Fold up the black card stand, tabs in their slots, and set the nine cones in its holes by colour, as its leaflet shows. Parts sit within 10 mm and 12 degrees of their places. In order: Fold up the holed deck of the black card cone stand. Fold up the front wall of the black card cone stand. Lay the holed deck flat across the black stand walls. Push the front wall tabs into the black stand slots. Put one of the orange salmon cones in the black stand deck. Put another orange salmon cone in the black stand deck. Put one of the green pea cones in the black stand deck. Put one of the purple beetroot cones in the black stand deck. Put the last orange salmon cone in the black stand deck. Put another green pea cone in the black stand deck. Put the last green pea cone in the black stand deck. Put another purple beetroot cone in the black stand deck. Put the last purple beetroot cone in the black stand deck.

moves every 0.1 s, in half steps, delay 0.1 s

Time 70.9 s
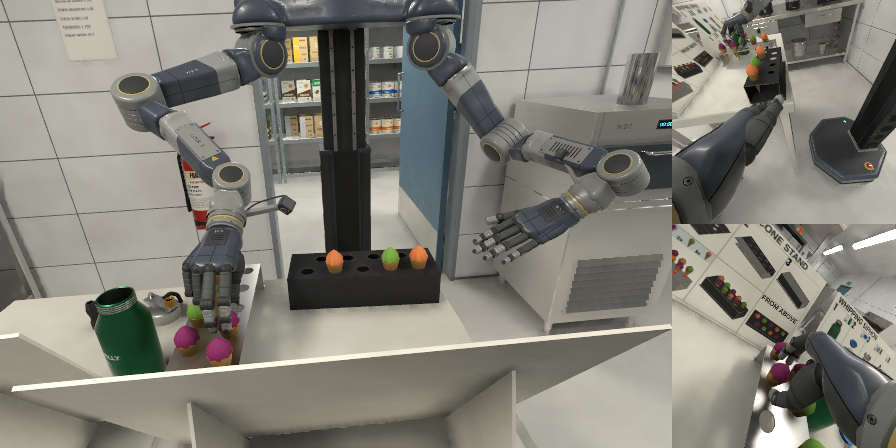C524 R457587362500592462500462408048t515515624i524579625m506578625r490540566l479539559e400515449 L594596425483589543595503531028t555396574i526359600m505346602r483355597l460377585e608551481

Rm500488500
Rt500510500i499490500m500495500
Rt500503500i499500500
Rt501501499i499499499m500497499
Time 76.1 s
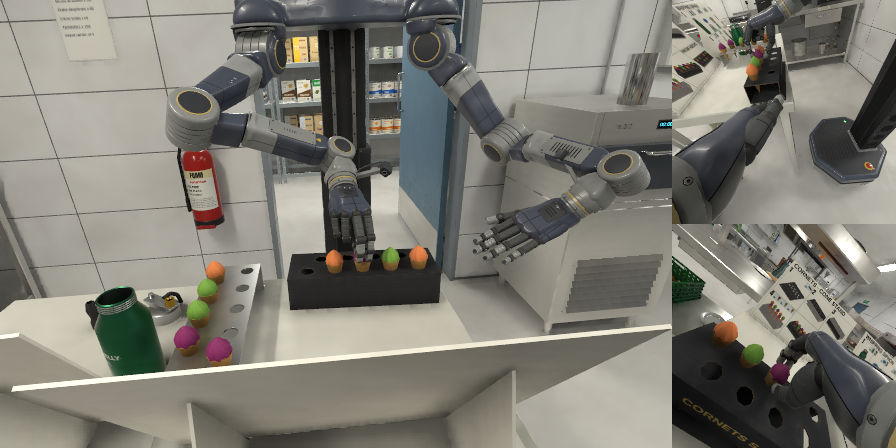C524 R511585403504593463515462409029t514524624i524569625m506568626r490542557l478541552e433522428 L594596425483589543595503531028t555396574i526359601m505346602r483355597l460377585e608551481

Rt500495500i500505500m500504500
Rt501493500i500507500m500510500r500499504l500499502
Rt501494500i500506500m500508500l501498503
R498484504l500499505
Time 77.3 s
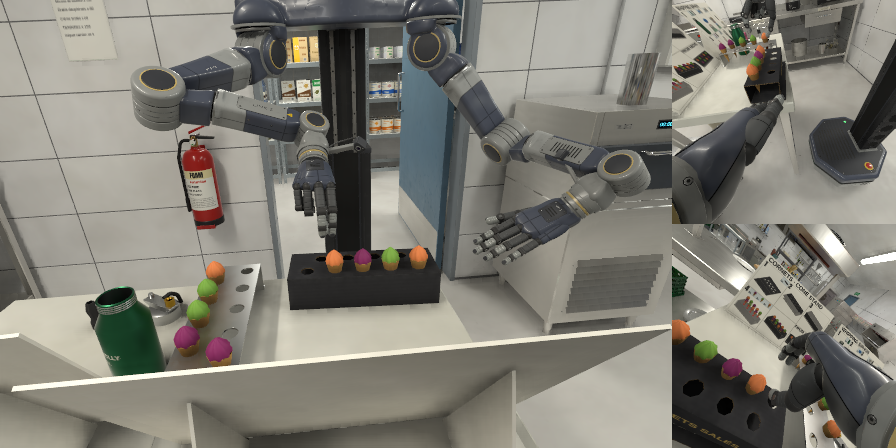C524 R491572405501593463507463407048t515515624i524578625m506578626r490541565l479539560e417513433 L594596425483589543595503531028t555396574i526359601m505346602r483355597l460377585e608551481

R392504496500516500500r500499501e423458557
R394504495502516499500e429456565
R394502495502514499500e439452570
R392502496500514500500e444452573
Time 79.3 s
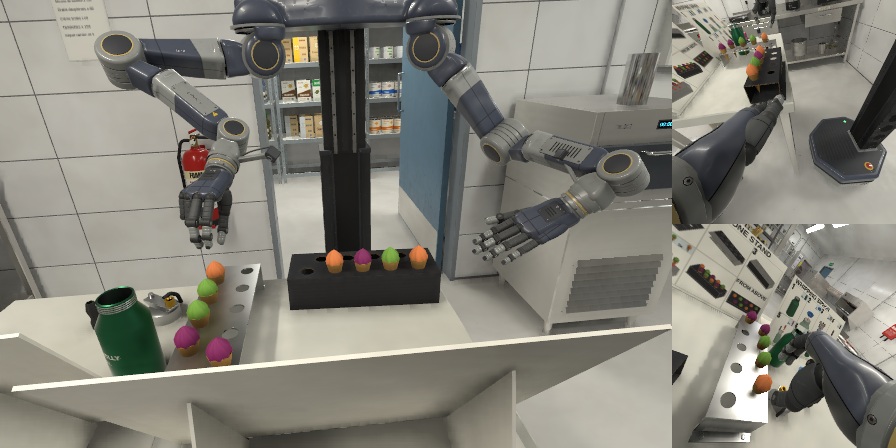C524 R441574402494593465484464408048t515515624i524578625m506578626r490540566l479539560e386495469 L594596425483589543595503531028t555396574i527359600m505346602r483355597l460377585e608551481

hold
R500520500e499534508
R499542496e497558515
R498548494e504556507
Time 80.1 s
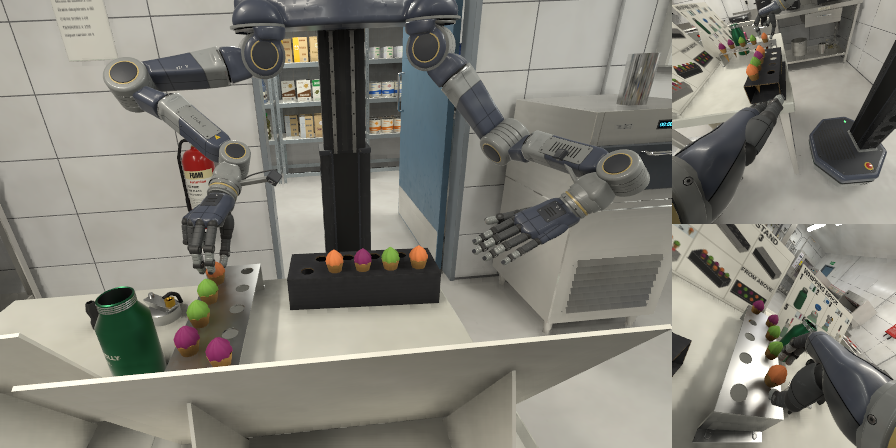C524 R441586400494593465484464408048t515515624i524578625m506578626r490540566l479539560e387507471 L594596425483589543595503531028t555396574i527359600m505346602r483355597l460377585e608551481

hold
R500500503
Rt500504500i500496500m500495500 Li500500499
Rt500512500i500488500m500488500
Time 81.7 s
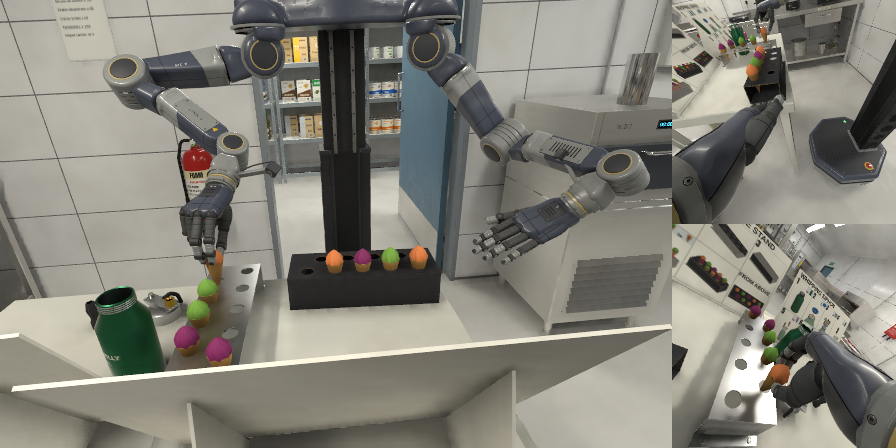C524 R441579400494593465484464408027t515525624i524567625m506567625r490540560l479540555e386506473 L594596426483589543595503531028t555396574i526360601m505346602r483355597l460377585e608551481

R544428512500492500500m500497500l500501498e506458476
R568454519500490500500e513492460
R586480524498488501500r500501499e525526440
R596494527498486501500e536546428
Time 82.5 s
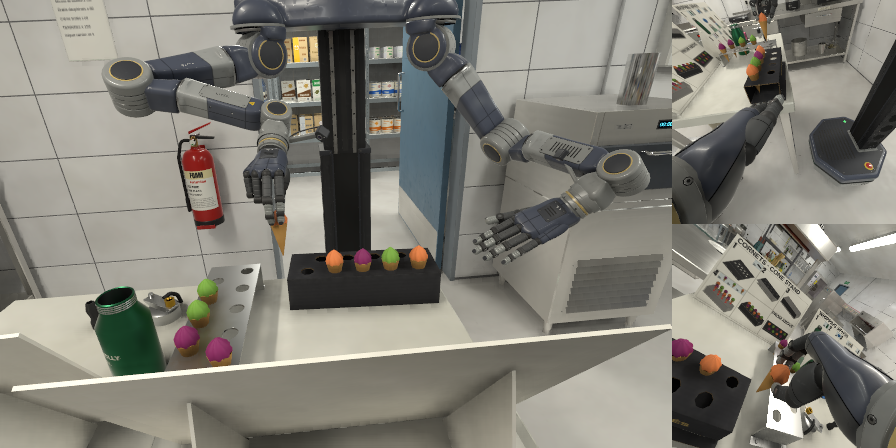C524 R475566408500593463500463407027t515525624i524567625m507567626r490542558l479541553e396508452 L594596425483589543595503531028t555396574i526360601m505346602r483355597l460377585e608551481

R596502527500486500500e575550437
R594502528499484498500e580544446
R587502526499486498500e582542457
R562508518500490500500e562532474
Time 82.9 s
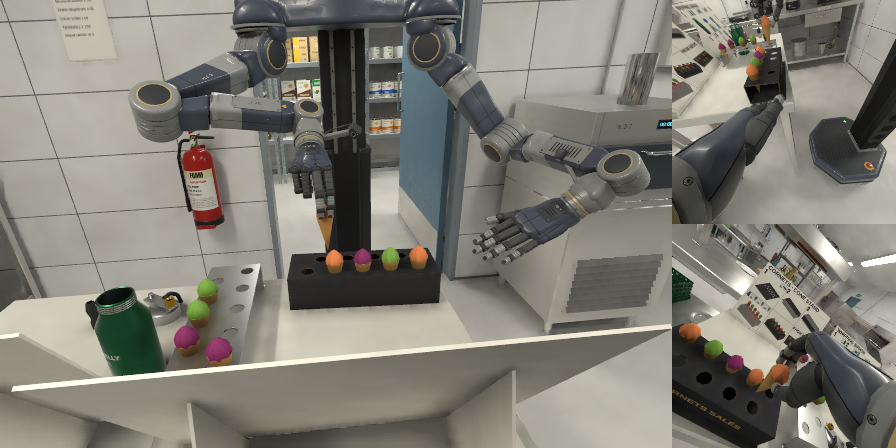C524 R496566413504593463511463408027t515525624i524567625m507567626r490542558l479541553e413519438 L594596425483589543595503531028t555396574i526360601m505346602r483355597l460377585e608551481

R536514512500494500500e534518487
R516512507
R505508503499498498500
R500504503
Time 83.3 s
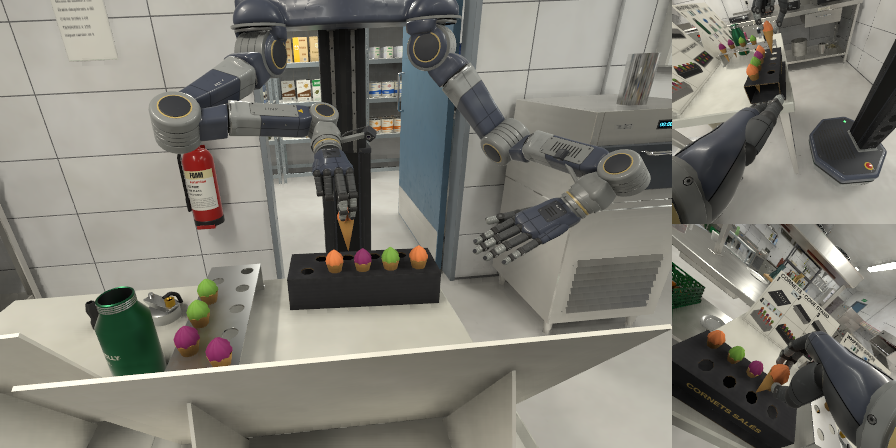C524 R504569415506593463514463408027t515525624i524567625m507567626r490542558l479541553e423524434 L594596425483589543595503531028t555396574i526359601m505346602r483355597l460377585e608551481

R500500503
hold
hold
hold
hold
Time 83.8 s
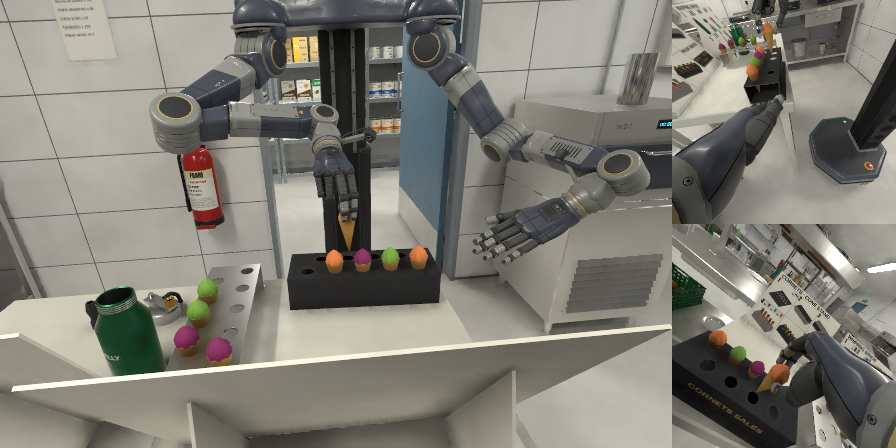C524 R504569415506593463514462408027t515525624i524567625m507567626r490542558l479541553e423525434 L594596425483589543595503531028t555396574i526359601m505346602r483355597l460377585e608551481

hold
R497500503
hold
R497498503
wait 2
R498508501497500505500
R500516503493500511500
R500530503495500509500
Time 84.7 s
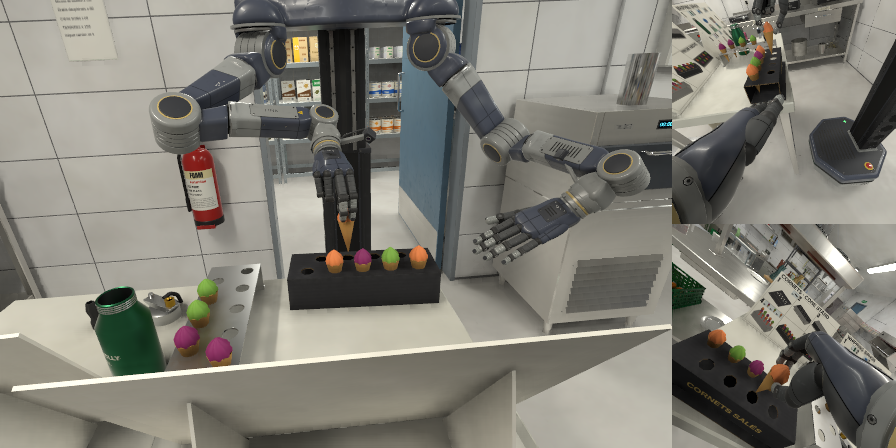C524 R504570415505592462515462409027t515525624i524567625m507567626r490542558l479541553e423525434 L594596425483589543595503531028t555396574i526359601m505346602r483355597l460377585e608551481

R500542503496500508500
R498550504e514514501
R497550503e511510501
R498540501
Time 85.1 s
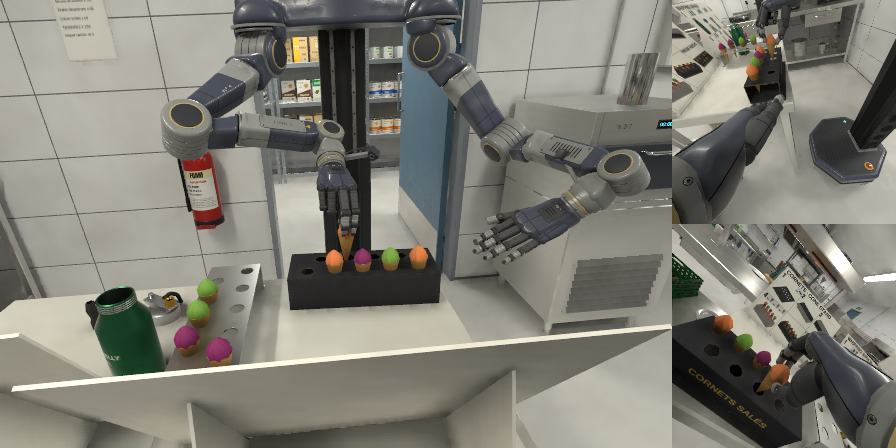C524 R504579415499591459517460410027t515525624i524567625m507567626r490542558l479541553e427528433 L594596425483589543595503531028t555396574i526359600m505346602r483355597l460377585e608551481

R498526501t500505499i499498500m500498499r500501500
R498512501t500502500i500499500m500499500r500501500
R497504503t500499500i500501500m500501500r500499500
Rt500498500i500502500m500502500r500499500
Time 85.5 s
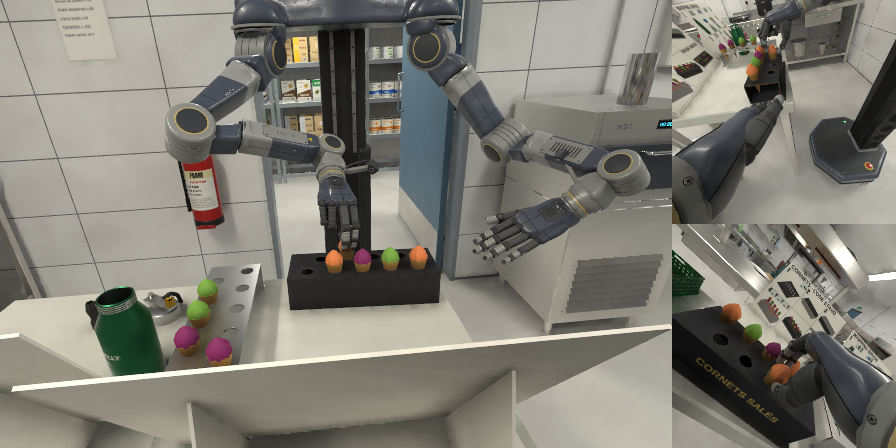C524 R504585415499591459517460410027t515525624i524568626m507567626r490542558l479541553e428530434 L594596425483589543595503531028t555396574i526359600m505346602r483355597l460377585e608551481

R498500501t500497500i500504500m500504500
R498500501t500496500i500504500m500505500
Rt500492500i500509500m500510500r500500503l500499502
Rt500494500r500499504
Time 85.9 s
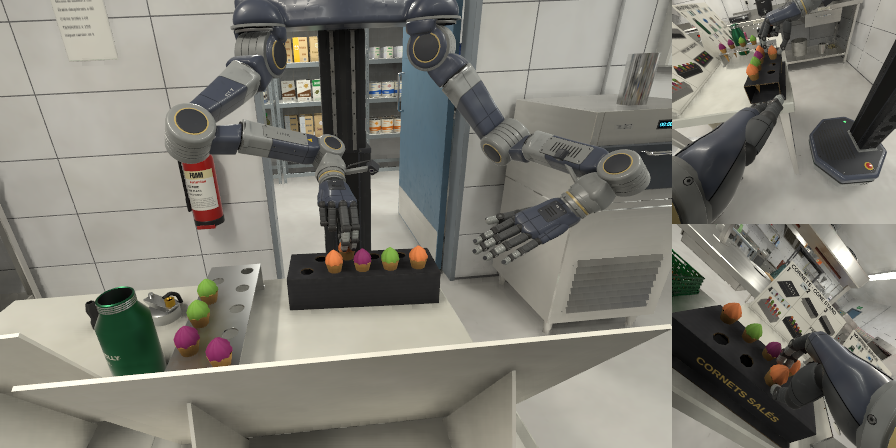C524 R503585415499591459517460410034t514522624i524571626m507571626r491541558l479541553e428530434 L594596425483589543595503531028t555396574i526359600m505346602r483355597l460377585e608551481

R498484504m500505499l500499505
R498460510
R491442508500502500500r500500502l500499504
R481438503t501499500l500500502e482472494
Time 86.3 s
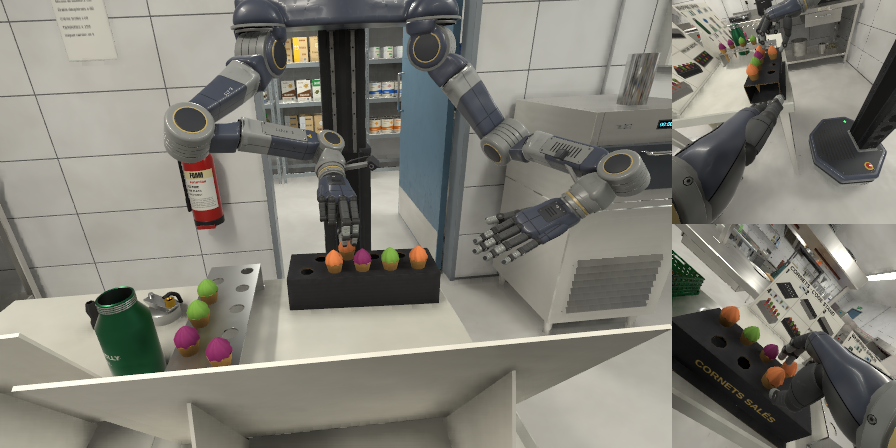C524 R503581416499591460517460410047t514516624i524578626m507578625r491540562l479539557e427529434 L594596425483589543595503531028t555396574i526359600m505346602r483355597l460377585e608551481

R456454488499506498500r500500502e459460504
R426478468500510497500r499500502e426452523
R409496457502512496500e410446539
R403502453502514496500r500500502l501500501e412444548
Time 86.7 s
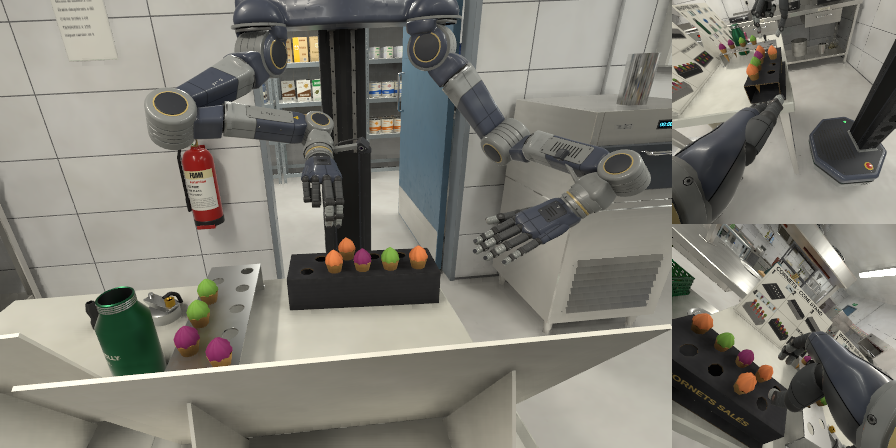C524 R494572413498591460513460409048t515515624i524578626m507578625r490540564l478539559e417521436 L594596425483589543595503531028t555396574i526359600m505346602r483355597l460377585e608551481

R403502453502514496500e422442553
R406502454502514496500r500500501e431444555
R406502454502514496500e444448555
R405504452502512496500e451452557
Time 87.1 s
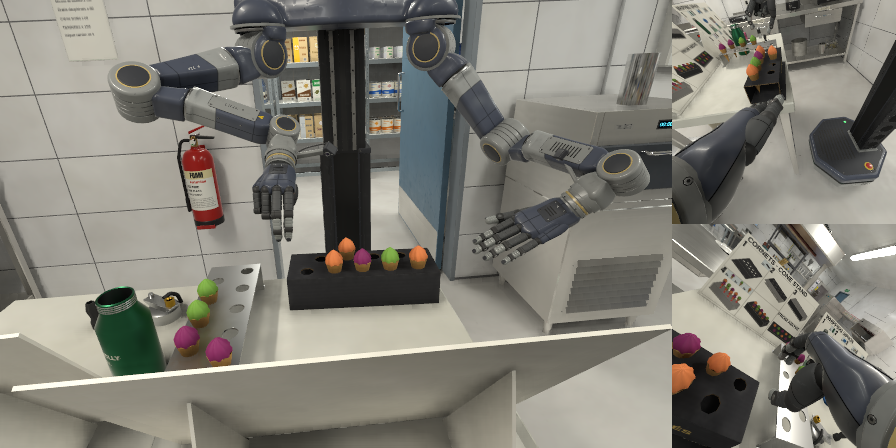C524 R473572402497592461502462408048t515515624i524578626m507578625r490540566l479539560e400509447 L594596425483589543595503531028t555396574i526359600m505346602r483355597l460377585e608551481

R406504454500512497500e462458551
R406500454500514497500e469460544
R421500462502512499500e479470534
R445500475502508499500e488480520
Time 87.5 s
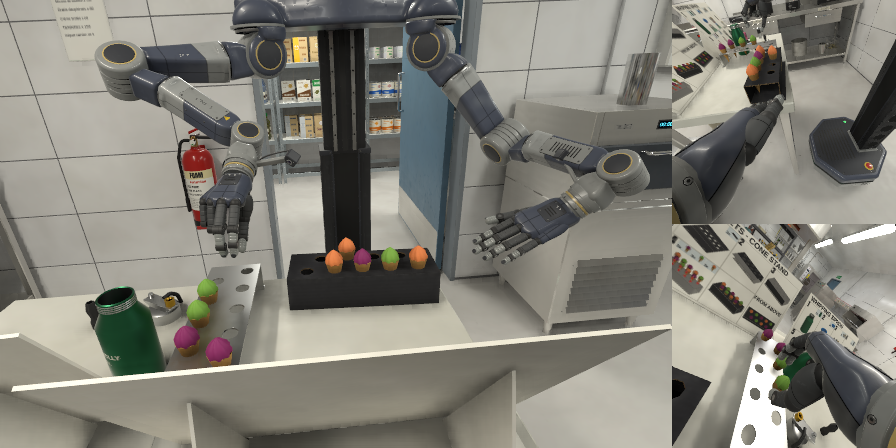C524 R452573391496593463492463408048t515515624i524578626m507578625r490540566l479539560e391499459 L594596425483589543595503531028t555396574i526359600m505346602r483355597l460377585e608551481

R469498485
R484498493499502498500
R493498498
R497500500500502500500
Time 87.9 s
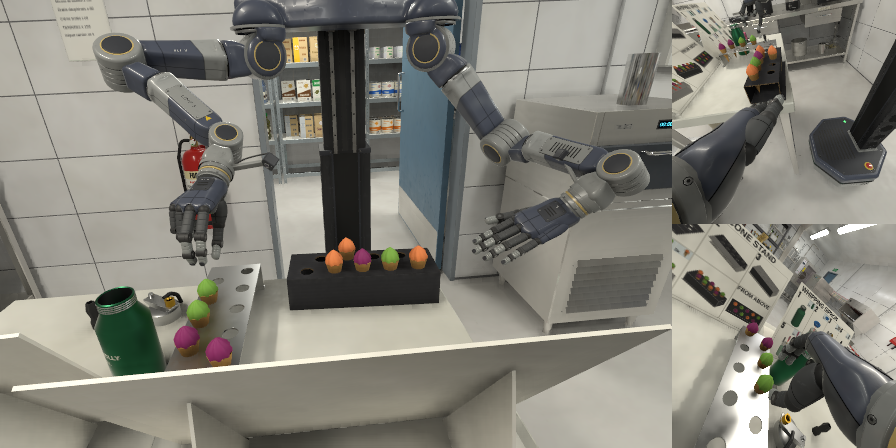C524 R443574387495593464488463408048t515515624i524578626m507578625r490540566l479539560e389496463 L594596425483589543595503531028t555396574i526359600m505346602r483355597l460377585e608552481

R498500501 Li500500499
hold
hold
Li501496495
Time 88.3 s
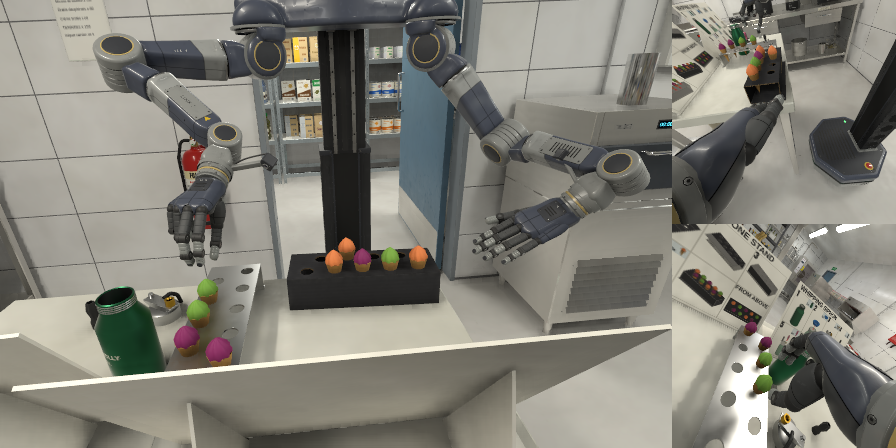C524 R443574387495593464487464408048t515515624i524578626m507578625r490540566l479539560e389496463 L594596425483589543595503531028t555396574i526361602m505346602r483355597l460377585e608552481

hold
hold
R501498502
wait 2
R500504503
R499522498
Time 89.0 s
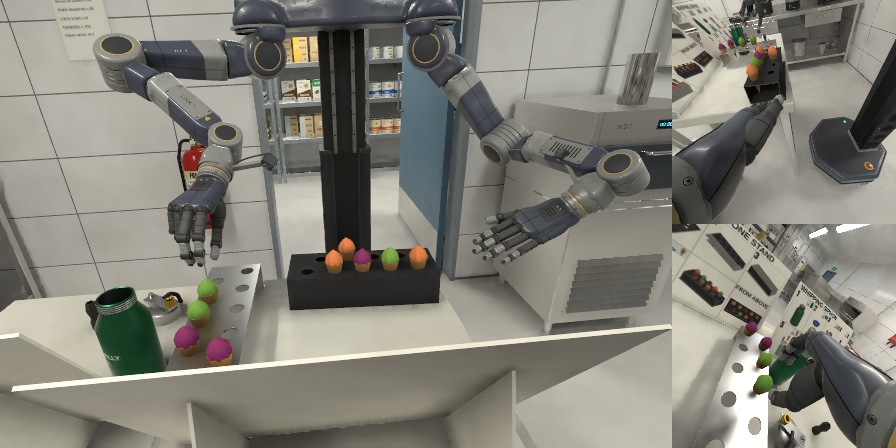C524 R443574387495593464487464408048t515515624i524578626m507578625r490540566l479539560e389496463 L594596425483589543595503531028t555396574i527360601m505346602r483355597l460377585e608552481

R498540494
R498546491e509538489
R498544491e509532489
R499536493e508526491
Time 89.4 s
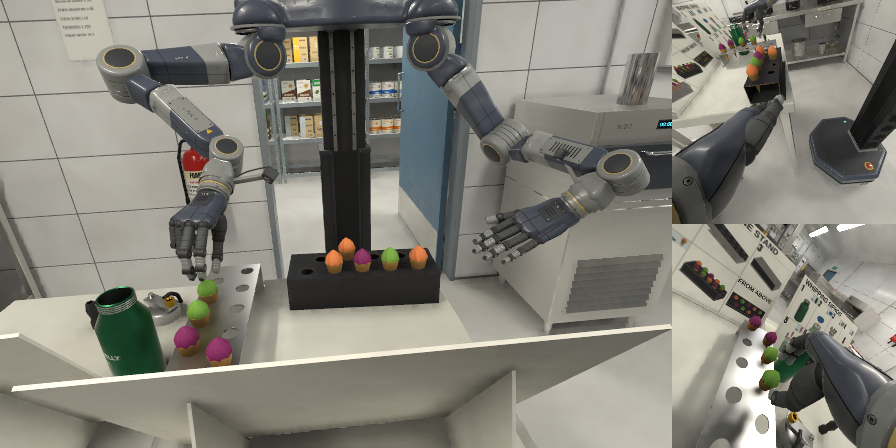C524 R442581385495593464487464408048t515515624i524578626m507578625r490540566l479539560e390502462 L594596425483589543595503531028t555396574i527360601m505346602r483355597l460377585e608551481

R500526497
R500512500
hold
hold
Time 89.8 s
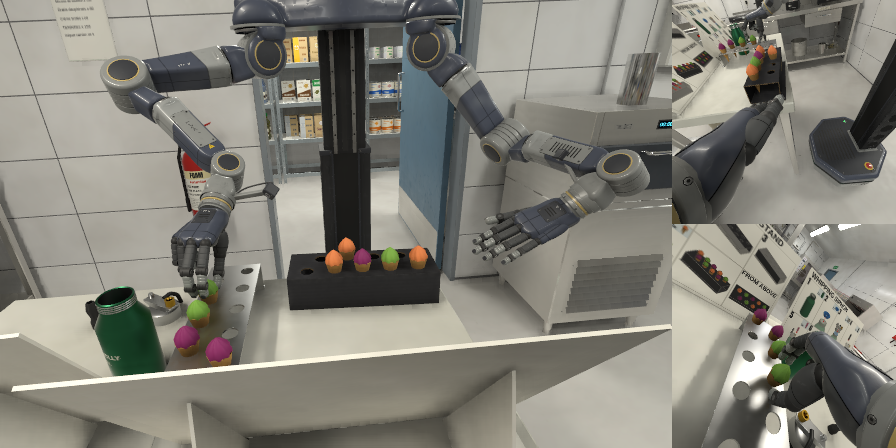C524 R442587384495593464487464408048t515515624i524578626m507578625r490540566l479539560e391507461 L594596425483589543595503531028t555396574i527360601m505346602r483355597l460377585e608551481

Rt500504500i500495500m500496500
Rt500512500i500488500m500488500
Ri500487500
Rt500510500i499494500m500493500
Rt500503500m499500500
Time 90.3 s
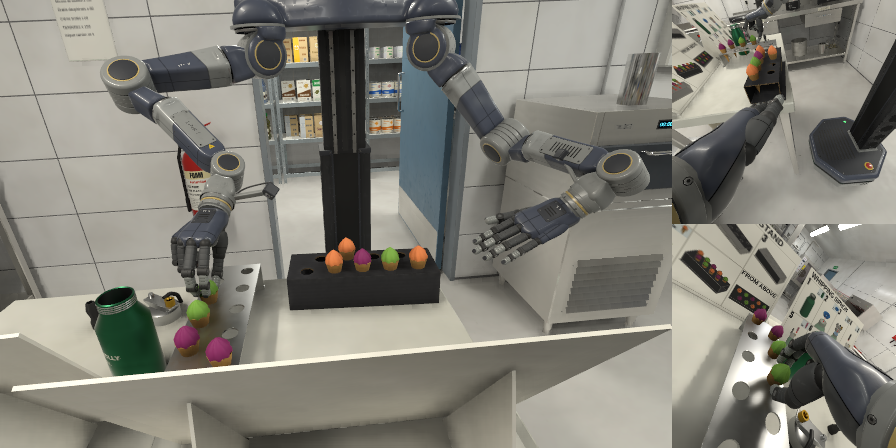C524 R442587384495593464487463408030t515524624i524569626m507569625r490540566l479539560e391507461 L594596425483589543595503531028t555396574i527360601m505346602r483355597l460377585e608551481

R500500503i499497499m500498499l500500499
Rt500505498i500494498m500496498r500500497l500500497
Rm500496499
R500498503t500507498i499494499m500495499r500500497
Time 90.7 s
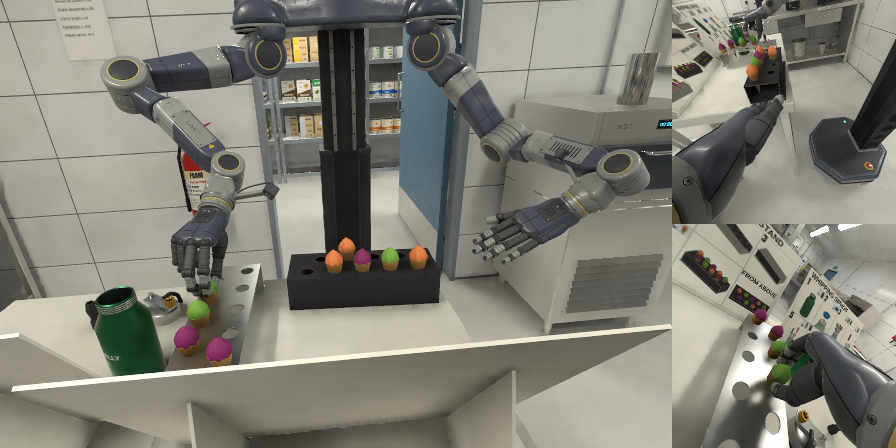C524 R442587384495593464487463408028t515525625i524567625m506568625r490540565l479539559e391507461 L594596425483589543595503531028t555396574i527359601m505346602r483355597l460377585e608551481

R500486503r500500497l501500498
R500470503t501507499l501501498
R500444503m500497499r500500497l501501498e494456500
R505424503500498500500i500496499r500501497l500500498e494438500
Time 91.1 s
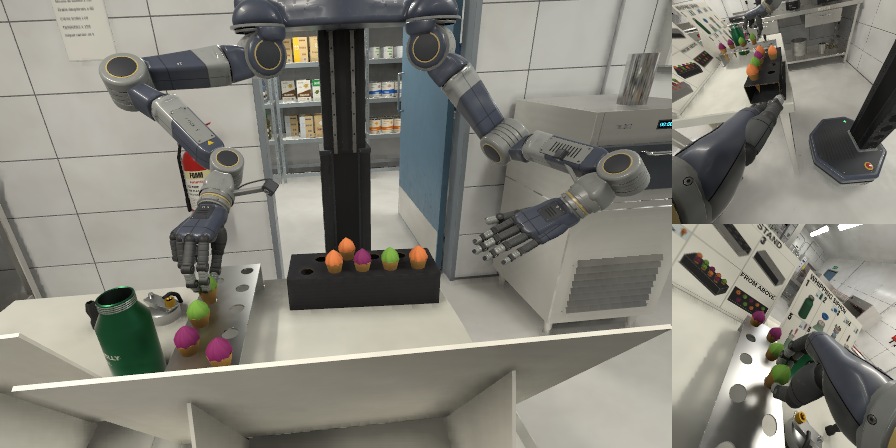C524 R442584384495593464487464408027t515525624i524566625m506567625r490540561l479540556e390505461 L594596425483589543595503531028t555396574i527359601m505346602r483355597l460377585e608551481

R523420512500494500500e500434494 Le500498497
R548428523499490498500l500500498e507448489
R572456536500486500500e510478478
R587484544498482501500r500501499l500501499e520512465
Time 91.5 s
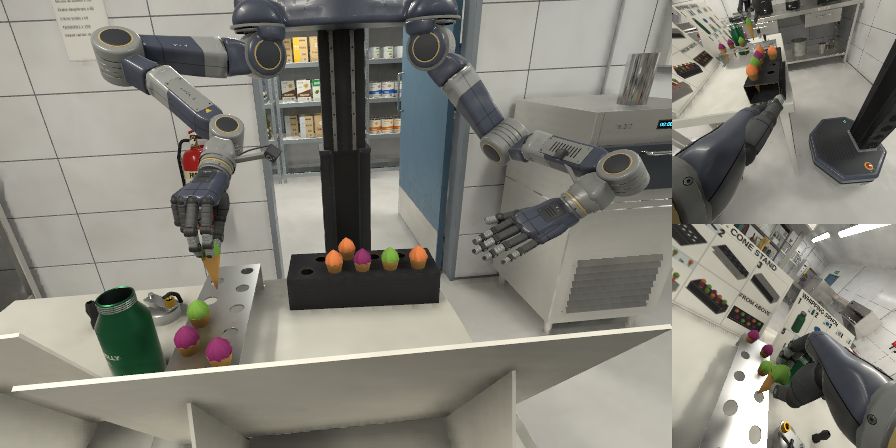C524 R448568386497593463491463407027t515525624i524566625m506567625r490541559l479540554e390492460 L594596426483589543595503531028t555396574i527359601m505346602r483355597l460377585e608552481

R593496545497480500500e524526457 Le503494497
R593500545499480498500e531530453
R591500546500480500500e537534451
R587506544500482500500e540540451
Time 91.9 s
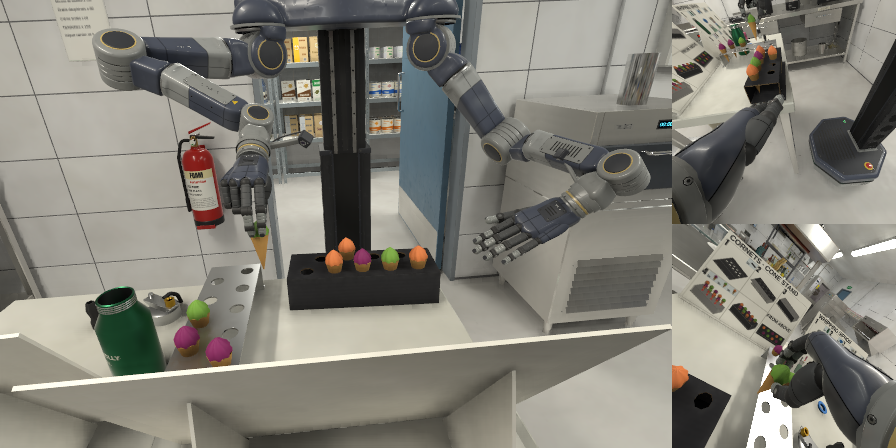C524 R468566395502593462504462408027t515525624i524566625m506567625r490542558l478541553e395496452 L594596425483589543595503531028t555396574i527359601m505346602r483355597l460377585e608551481

R564510532499488498500e533534462
R535516520500492500500
R516512510500496500500
R507506505
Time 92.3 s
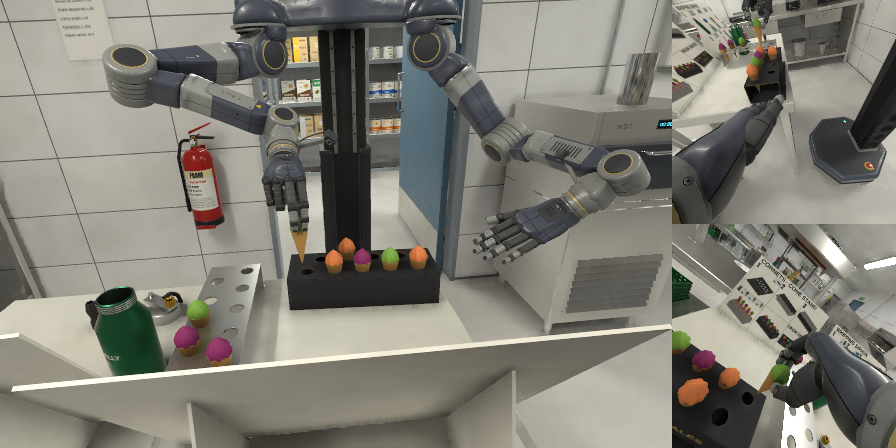C524 R482568402506593463514462408027t515525624i524566625m506567625r490542558l478541553e402503443 L594596425483589543595503531028t555396574i527359601m505346602r483355597l460377585e608551481

R502504506500498500500
hold
hold
hold
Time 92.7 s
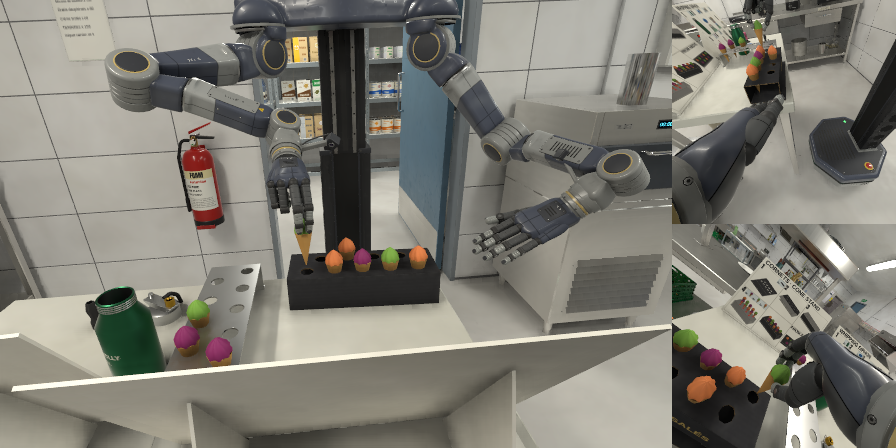C524 R484569403506593463515462409027t515525624i524566625m506567625r490542558l478541553e403504443 L594596425483589543595503531028t555396574i527359600m505346602r483355597l460377585e608551481

hold
R498522501497500500500
R498546501496502501500e510536497
R498556501e515538496
R500558503498500501500e513538500
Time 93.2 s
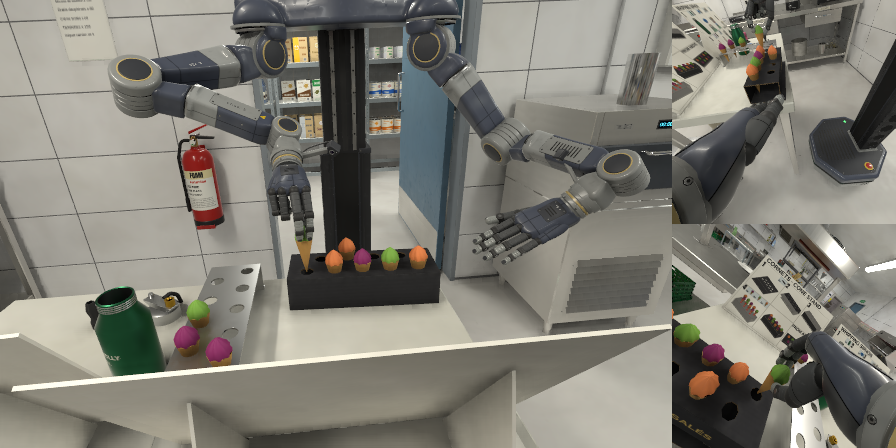C524 R483574403505592461514461409027t515525624i524566625m506567625r490542558l478541553e404508443 L594596426483589543595503531028t555396574i527359600m505346602r483355597l460377585e608551481

R500546503e508530501
R500530503t501506499i499497500m500498500e504520502
R500516503t500502500i500499500m500499500e503510500
Rt500499500i500501500m500501500
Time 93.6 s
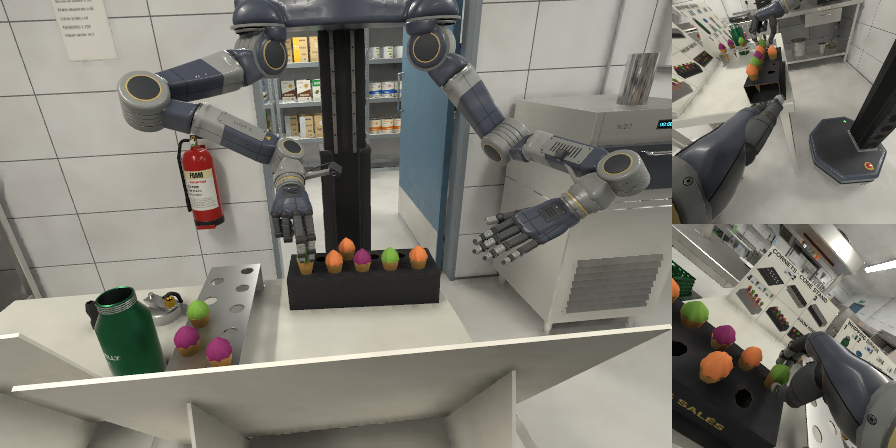C524 R484585403505592461515460409027t515525624i524566626m506567625r490542558l478541553e406515443 L594596425483589543595503531028t555396574i527359600m505346602r483355597l460377585e608551481

Rt500498500i500502500m500502500
Rt500497500i500503500m500503500
Rt500496500i500504500m500504500
Rt500492500i500510500m500509500r500500502l500500502
